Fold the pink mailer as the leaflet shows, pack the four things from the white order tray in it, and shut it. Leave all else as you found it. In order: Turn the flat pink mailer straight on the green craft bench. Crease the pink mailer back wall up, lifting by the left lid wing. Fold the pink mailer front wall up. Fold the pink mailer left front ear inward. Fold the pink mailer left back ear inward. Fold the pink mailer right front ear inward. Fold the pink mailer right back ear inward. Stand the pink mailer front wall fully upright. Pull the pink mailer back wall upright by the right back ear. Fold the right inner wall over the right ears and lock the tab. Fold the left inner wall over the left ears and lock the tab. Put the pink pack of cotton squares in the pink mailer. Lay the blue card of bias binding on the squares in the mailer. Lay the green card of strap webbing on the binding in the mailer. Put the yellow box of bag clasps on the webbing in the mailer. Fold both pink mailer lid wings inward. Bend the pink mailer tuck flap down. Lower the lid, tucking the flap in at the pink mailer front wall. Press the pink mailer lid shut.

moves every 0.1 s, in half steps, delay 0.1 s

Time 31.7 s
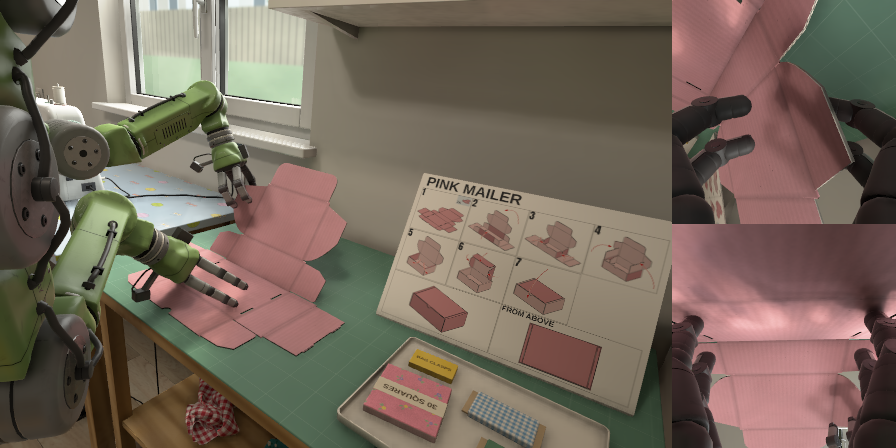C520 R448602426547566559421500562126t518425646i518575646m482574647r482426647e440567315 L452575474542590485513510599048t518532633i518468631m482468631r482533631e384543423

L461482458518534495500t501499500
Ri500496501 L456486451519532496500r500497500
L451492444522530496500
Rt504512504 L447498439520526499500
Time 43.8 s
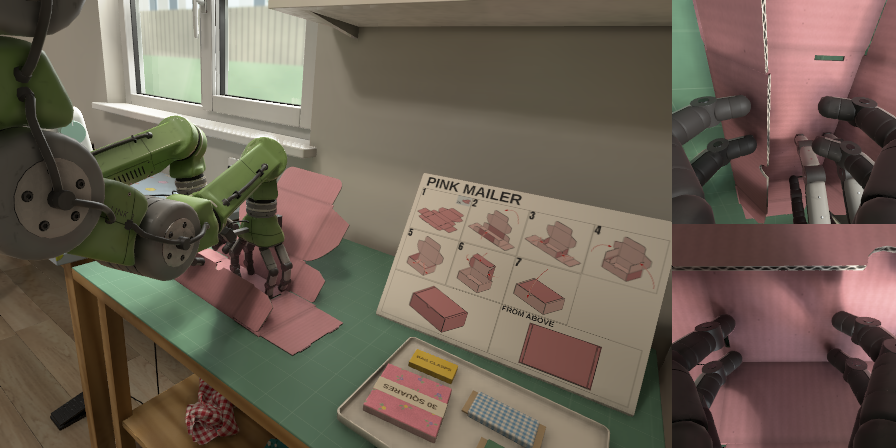C520 R470604435500600501422499563080t518452647i518548647m482548647r482452646e448553361 L441598442519598502560487579048t519532631i518469630m482469631r482532631e369556396

L419496488487506501500
Rm500498499 L417510494488504504500i500502500
L424520508496502512500i500501500
Rm500499500 L429528522502502521500i500499500
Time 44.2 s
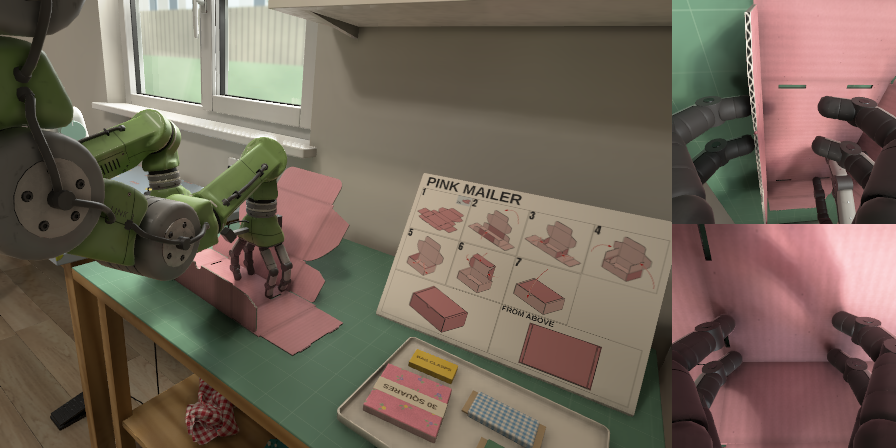C520 R470604435500600501422499563080t518452647i518548646m482546646r482452646e448553361 L422598441517598494563494578045t519532631i518471630m482468631r482532631e362555390

Rm500501500 L438530530509502526500i500498500
Rm500502500 L451528536511502527500i500497500
L486506549508500517500
L523486555501500506500
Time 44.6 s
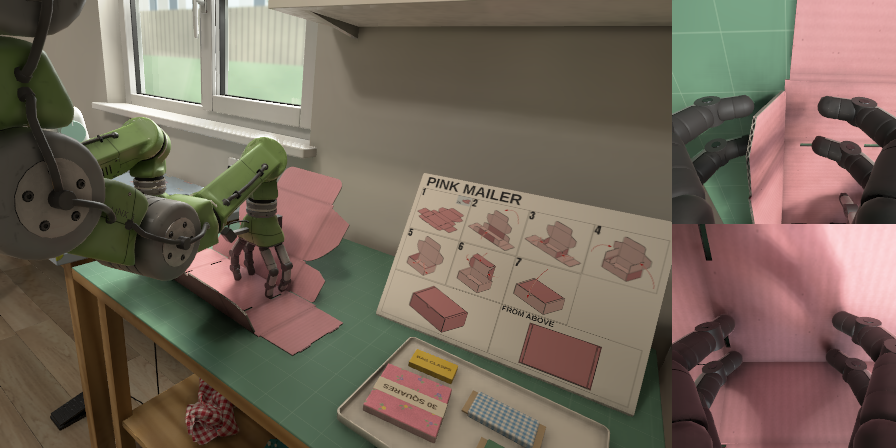C520 R470604435500600501422500563080t518452647i518548646m482547646r482452646e448553361 L412603449501600499564500577048t519532631i518469630m482468631r482532631e363556392

L548484550495500494500
Rr500503502 L557490537491500489500
L557492520490500486500
L549492502490500486500m500503499
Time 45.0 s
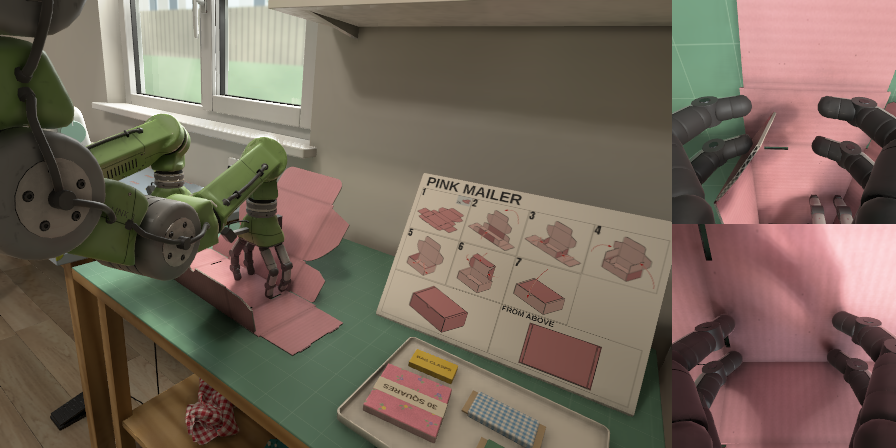C520 R470604435500600501422500563080t518452647i518548646m482548646r482452647e448553361 L423600457507600493564501577048t519532631i518468630m482466631r482532631e372554402

L542492485490500486500
Rr500503501 L538490473490500486500m500503499
L529492464m500503499
L523494460
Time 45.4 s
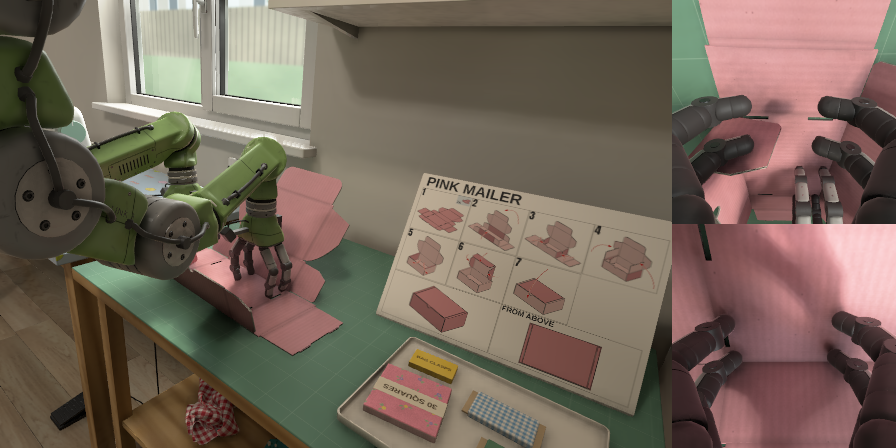C520 R470604435501600501422500563080t518452647i518548646m482548646r482452647e448553362 L430599452515598487565500576048t519532631i518468630m482468630r482532631e372553403

L515496457498498499500
L510500458
L504508459
Ri500502501 L502510462m500499501
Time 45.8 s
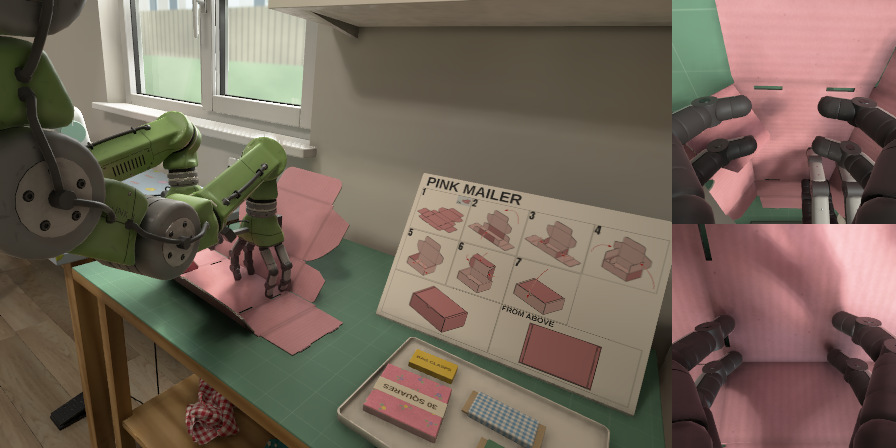C520 R470604435500600501422500563080t518452647i518548646m482548646r482452647e448553362 L433598442516598487564500577048t519532631i518468630m482470630r482532631e370553398

L498512467
L495512475m500498501
L497510486
L499502502
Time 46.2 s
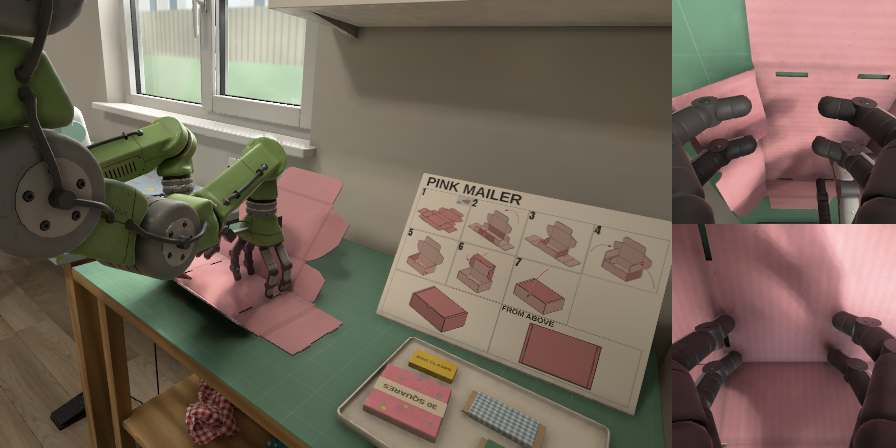C520 R470604435500600501422500563080t518452647i518548646m482548646r482452647e448553362 L433600437516598487564500577048t519532631i518468630m482469631r482532631e367554395

L492480536m500498500
Rr500502501e497508493 L480462571501500503500e524488536
Ri500502502 L459464584506500509500
L440478583513500514500
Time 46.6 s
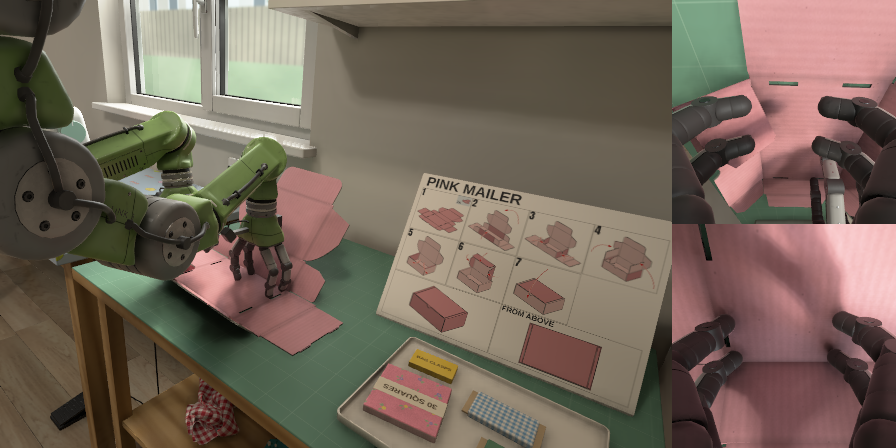C520 R470604435500600501422500563080t518452647i518548646m482548646r482452647e448553362 L430595447515598487564500577048t519532631i518468630m482468631r482532631e371552400

L438494583516500519500
L447508587516500519500m500501500
Ri500503501 L479526587513500516500
L511538586509500511500
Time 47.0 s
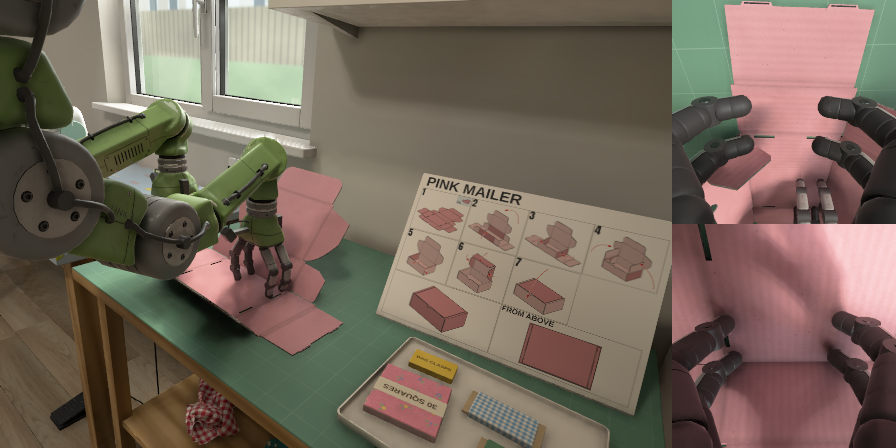C520 R470604435500600501422499563080t518452647i518548647m482548646r482452647e448553361 L417595465503600497564500577048t519532631i518468630m482468631r482532631e374553408

L541546582
L560548568
L575538522
Rr500502501 L575522479
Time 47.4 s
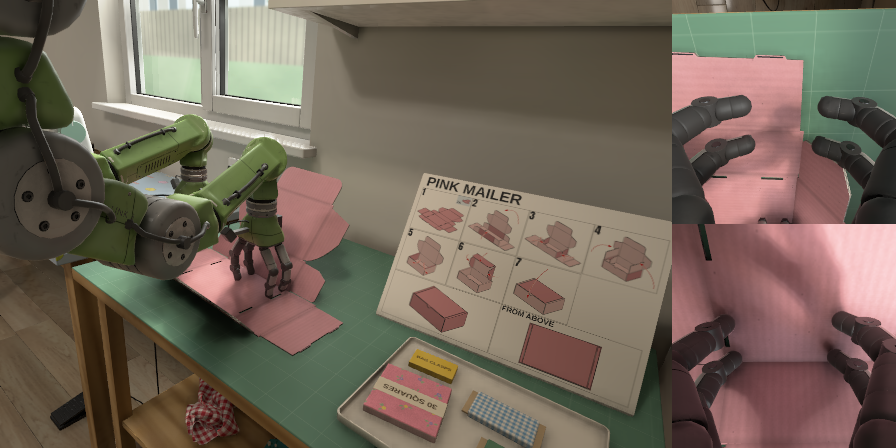C520 R470604435500600501422500563080t518452647i518547647m482548646r482452646e448552361 L429605480499600499564502577048t519532631i518468630m482468631r482532631e384553420

R498528489498498499500 L537496460
Ri500504501 L491472460
L472470459496500495500
L474478460491500492500
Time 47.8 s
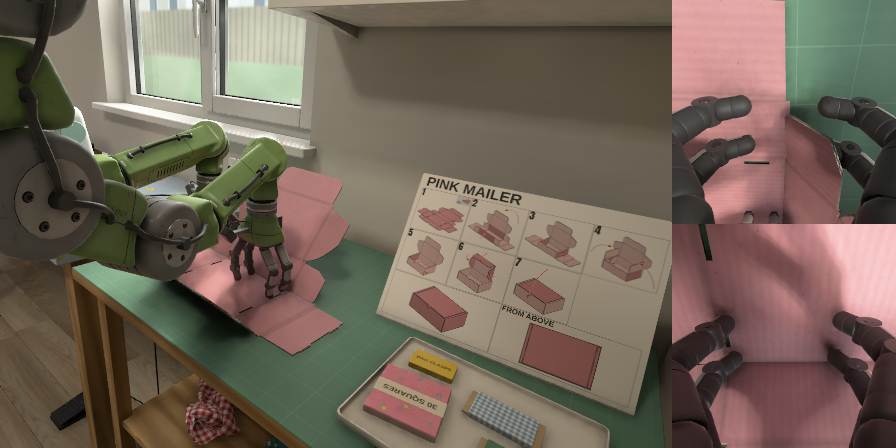C520 R470604435500600501422499563081t518452647i518549646m482548646r482453646e448553361 L431602472500600500564500577048t519532631i518468630m482468631r482533631e382553414

Rr500501501 L486484461491500489500
L494488462492500490500r500498499
L507488466491500492500
L516488470490500490500r500497498
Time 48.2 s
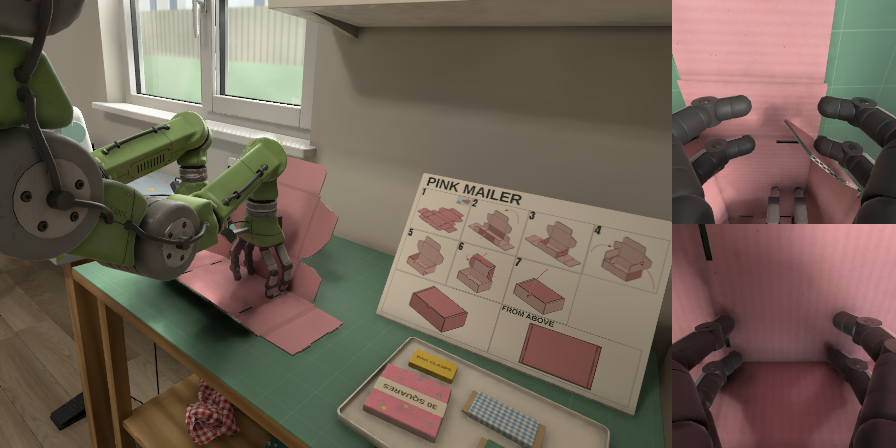C520 R470604435500600501422499563080t518452647i518548646m482548646r482453646e448553361 L429599464508600495564499577048t519532631i518468630m482468631r482534631e377553409

L525490474490500490500
Ri500502501r500500501 L530492477490502490500
L534494482493502493500
Rr500500502 L535498488496500495500r500498500
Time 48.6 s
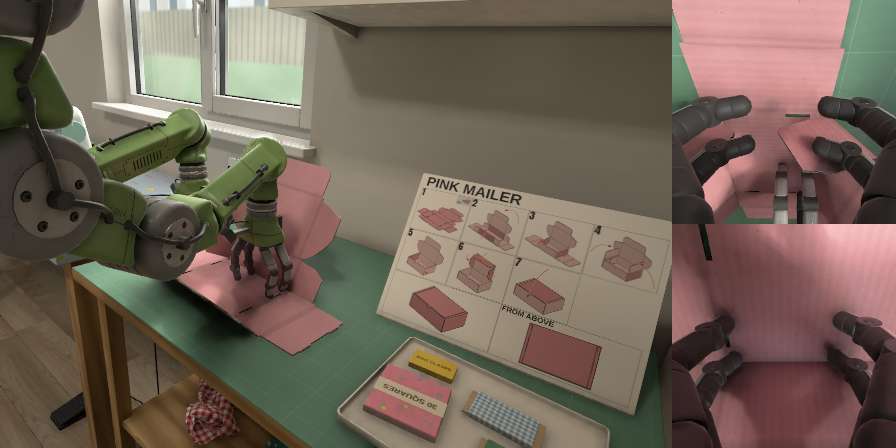C520 R470604435500600501422499563080t518452647i518548646m482548646r482452646e448553361 L435597458515598487564500577048t519532631i518468630m482468631r482531630e378552409

L537502492r500499500
L536504493
L537508496r500500501
L534512499r500501501
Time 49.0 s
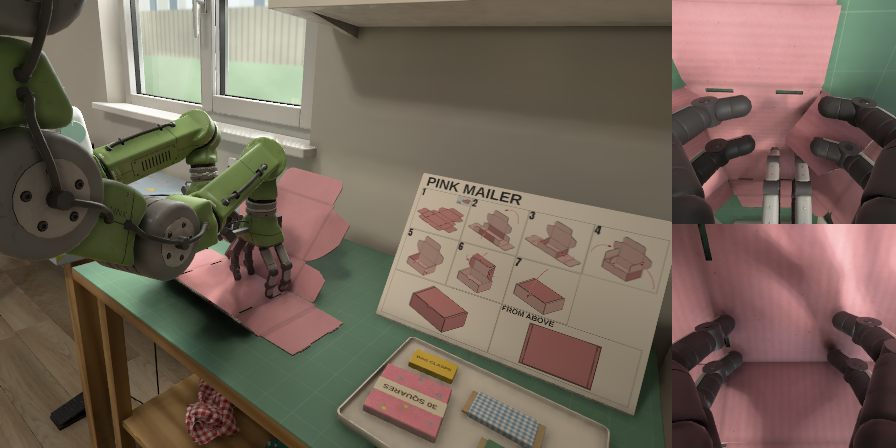C520 R470604435501600501422500563080t518452647i518548646m482548646r482452647e448553361 L443597457516598487564500577048t519532631i518468630m482468631r482530630e381551411

Rr500500501 L530516502
L528518502
Ri500502502 L524518504r500501500
L519516504r500502500
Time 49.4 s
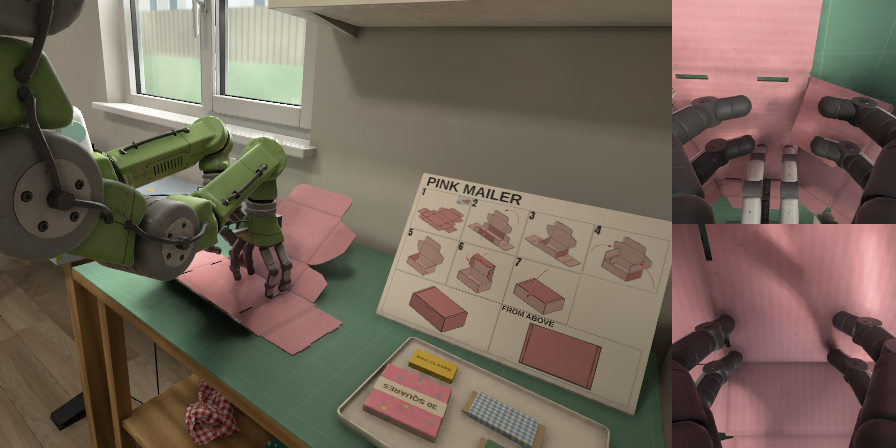C520 R470604435501600501422500563080t518452647i518548646m482548646r482453647e448553361 L448600457516598486564501577048t519532631i518468630m482468631r482531630e385552413

Rr500499501 L512510504
hold
hold
L500502500r500501501
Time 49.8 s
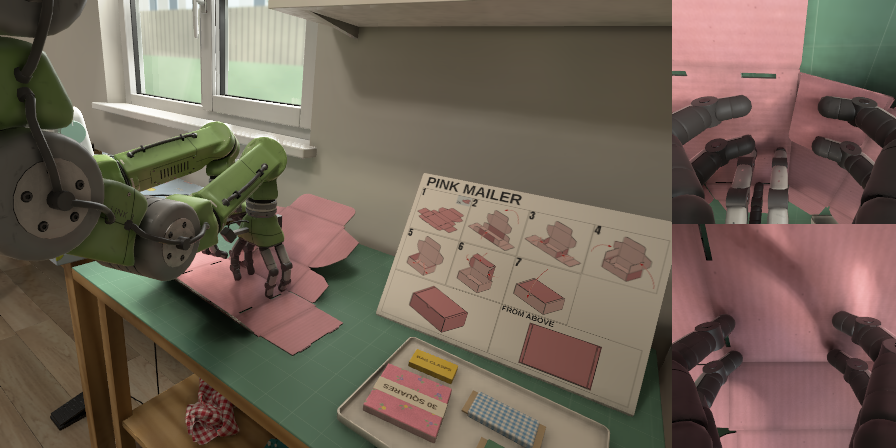C520 R470604435500600501422499563080t518452647i518548647m482548646r482452647e448553361 L450602458516598487564500577048t519532631i518468630m482468631r482532630e386552413

R497528491
hold
L496496499
Ri500503501 L473468501
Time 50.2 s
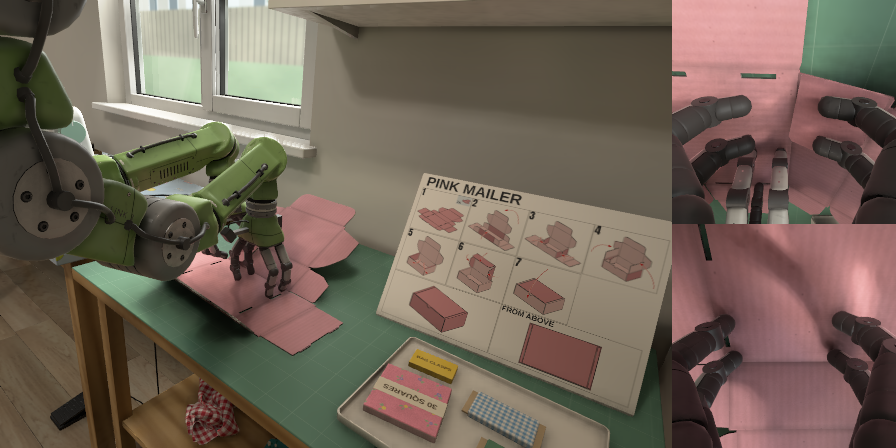C520 R470604435500600501422499563080t518452647i518548647m482548646r482452647e448553361 L450602458516598487564500577048t519532631i518468630m482468631r482533631e386552413

Re496516495 L447440503
Rr500499501 L434428511502500504500r500499499
L436432519504496508500
L447442517504478512500
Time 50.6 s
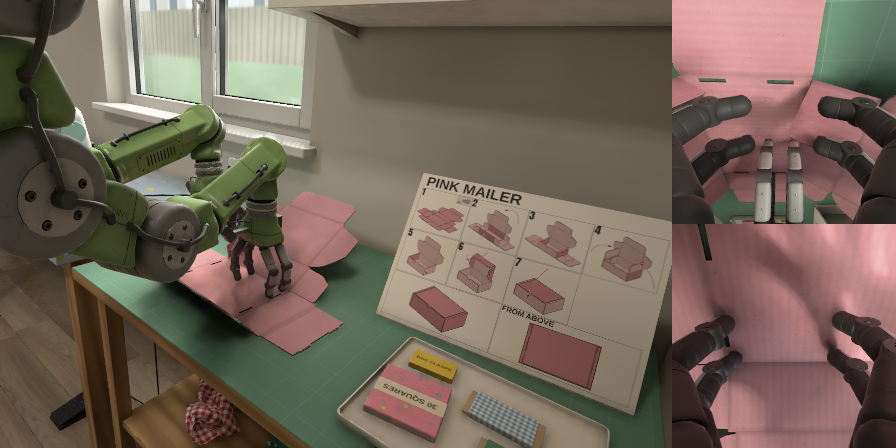C520 R470604435500600501422499563080t518452647i518548647m482548646r482452647e448554361 L439590459515598489564499577048t519532631i518468630m482468631r482532631e380547411

L462454506504458515500
L479470495504446515500
L492484487506440512500
L501492484509438508500
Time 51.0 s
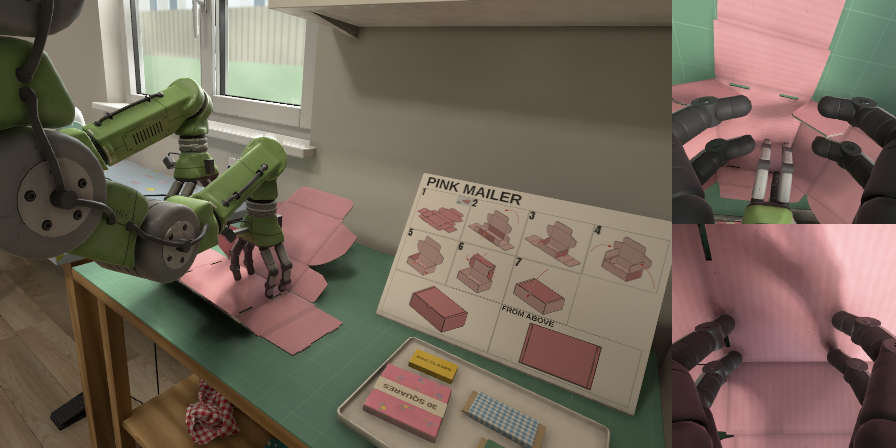C520 R470604435500600501422499563080t518452647i518548647m482548646r482452647e448554361 L432582460509600496537501593048t519532631i518468630m482468631r482532630e378543407

Rr500498501 L503494485512438508500
L505496486513438506500
Ri500503500r500498500 L506498485513438506500
L506498485513438506500
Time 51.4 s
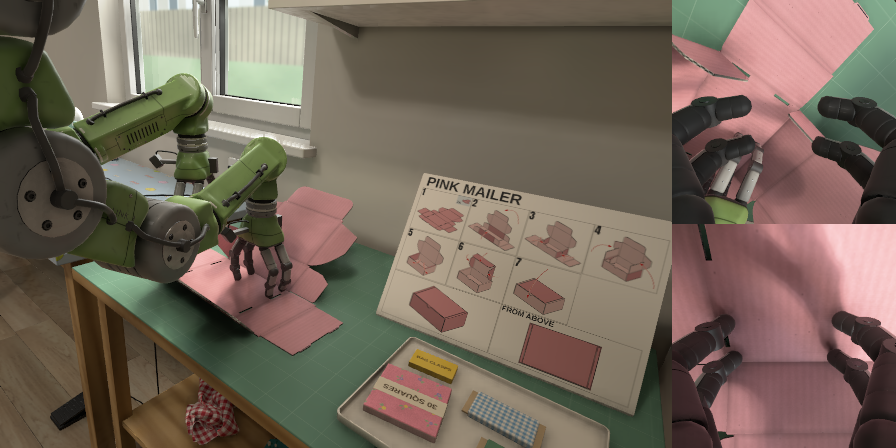C520 R470604435500600501422499563080t518452647i518548647m482548646r482452647e448554361 L432580457503600508491493599048t519532631i518468630m482468631r482532630e376541403

L506498485513438506500
Ri500503501r500498501e497506493 L506498485512440504500e506494492
Rm500500501 L505498486512438504500
L506498487513438506500
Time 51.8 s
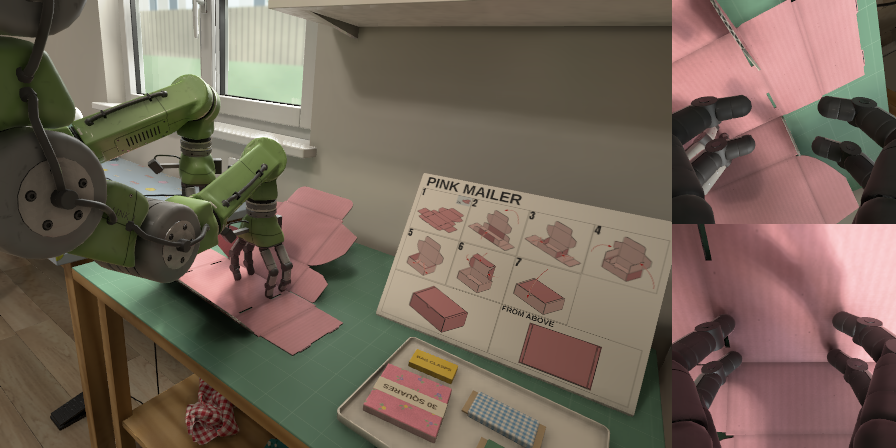C520 R470605435500600501422500563080t518452647i518548646m482548646r482452646e448553361 L433580454494598516449483584048t519532631i518468630m482468631r482532630e377539401

L506498487513442506500e517482500
L503498492508464503500e512492501
Le504498501
Ri500503502r500498502
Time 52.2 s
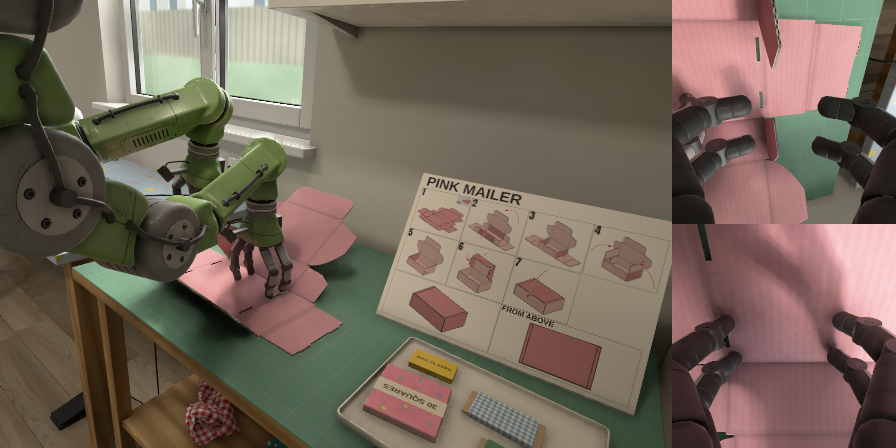C520 R470604435500600501422499563080t518452647i518548646m482548647r482452646e448553361 L433579452485597520425475561048t519532631i518468630m482468631r482532630e379537401

hold
L503500499500500500500t500498504i500505503m500505503r500495503
R497528491 Lt500489502
Li500505503m500505503r500495503
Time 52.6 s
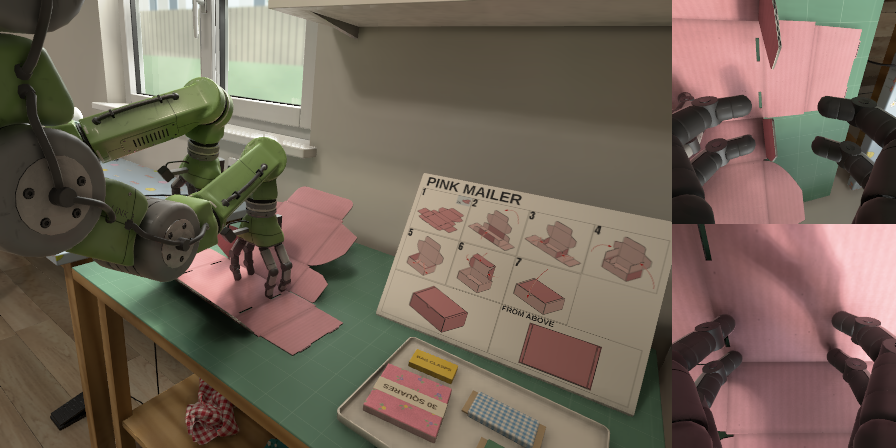C520 R470604435500600501422499563080t518452647i518548647m482548647r482452647e448553361 L434579452485597520425476561041t519528634i518471633m482471633r482529633e380537401

Lt499494500i500505503m500505503r500495503
Ri500504501r500498501 Li500505502m500505502r500495502
Li500505502m500505502r500495502
Li500505502m500505502r500498502
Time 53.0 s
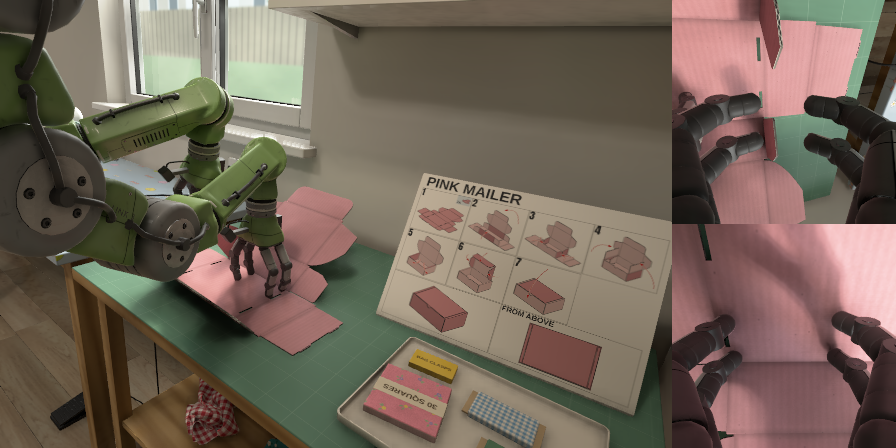C520 R470604435500600501422500563080t518452647i518548647m482548647r482452647e448553361 L434579452485597520425476561030t518522634i518476635m482476636r482524635e380537401

Lt500500501i500505502m500505502r500500503
Li500505502m500505502r500501503
Lt500500502i500505502m500505502r500502503
Li500505502m500505502r500503503
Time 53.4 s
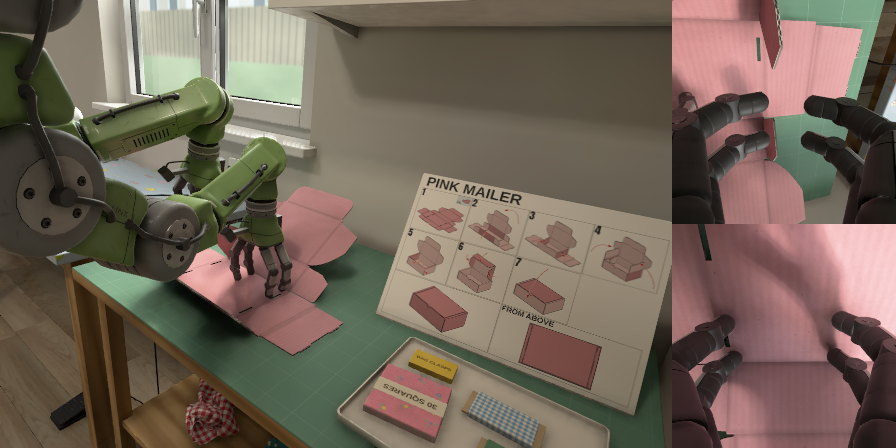C520 R470604435500600501422500563080t518452647i518548647m482548647r482452647e448553361 L434579452485597520425476561025t518522635i518481638m482482638r482524639e380537401

Lt500501501i500503502m500502502r500504502
Ri500504500r500497500 Lt500501501i500500502m500500502r500504502
R495522489t500502500i500500501m500498500r500501500 L500504500t500502502i500498503m500498503r500504503
R493486485t500508495i500493495m500492495r500507495 L499522502t500505505i500497503m500497503
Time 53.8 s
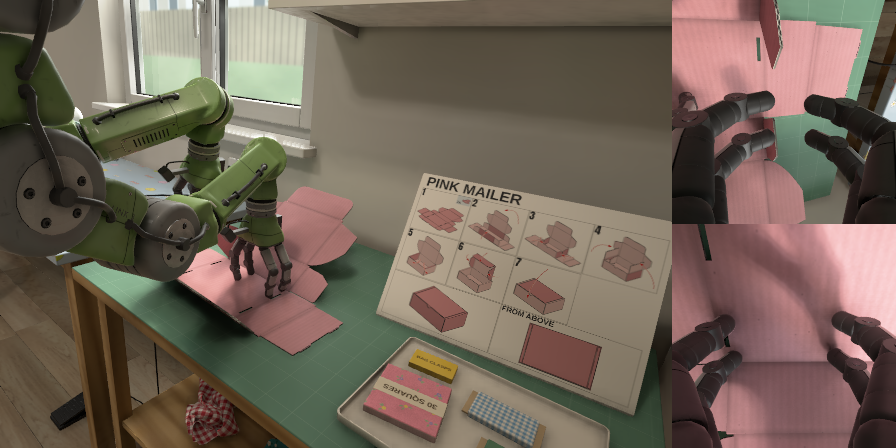C520 R470604435500600501422500563080t518452647i518548647m482548647r482452647e448553361 L434579452485597520425476561023t518523637i518484641m482484641r482528642e380537401

R490446479497494501500t500511490i500488489m500489490r500512489 L499538502t500508507i500497503m500497503r500503502
R497418469501476498500t500511488i500488487m500488486r500513486 L498544499t500507506i500497503m500496503r500504502
R501426452498458499500t500504493i500495493m500496493r500505493 L496546495t501508505i500497503m500496503r500504502
R510452444498446499500t500501497i500496494m500496493r500503494 L496548495i500497502r500504502
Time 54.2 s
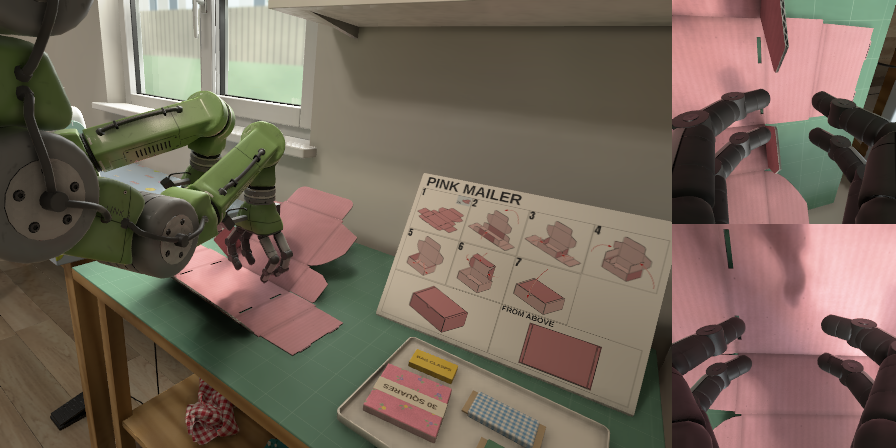C520 R470593430500600501415500553054t518465636i518535635m482534635r482466634e447549357 L434587452484597519425476561036t518532645i518480645m482479645r482533645e379541400

R516476441498438499500 L498548496t500503501
R519490440497434501500m500498497 L500548500
R518492442497434501500t500502497i500500499 L500546500
R516492441498436499500t500503499i500498499m500498499r500502499 L498546499
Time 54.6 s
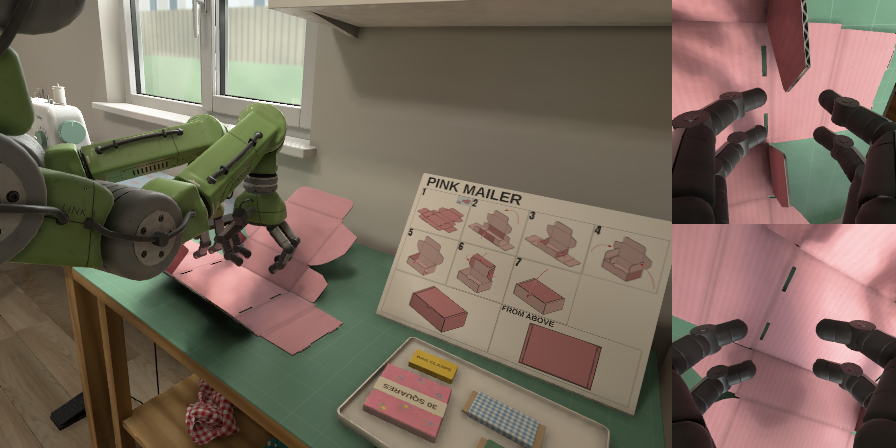C520 R474588416500600500400500505050t518465633i518532631m482532631r482468630e445546347 L434599452484597519425475561042t518536647i518478646m482477647r482536647e378546400

R518492439498436499500t500501500i500501500m500501500r500500501 L498544496
R513496439500436500500t500501498i500501500m500501500r500499500 L496536495
R507504434500436500500r500499500 L495530494
R494520431498438499500 L492528497i500494503m500496501
